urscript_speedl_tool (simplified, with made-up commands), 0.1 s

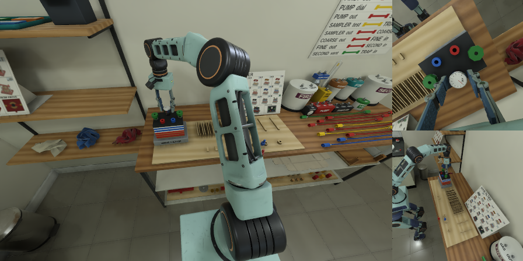R -158 430 577, 0 100 -1, -99 0 17, 50. Base. Camera 638, 0 73 69, 100 0 0

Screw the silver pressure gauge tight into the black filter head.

speedl(in_tool([0.000, 0.004, -0.002, -0.02, 0.00, -0.48]), a=5)
rq_move(162)
set_base([0.000, 0.000, 0.00])
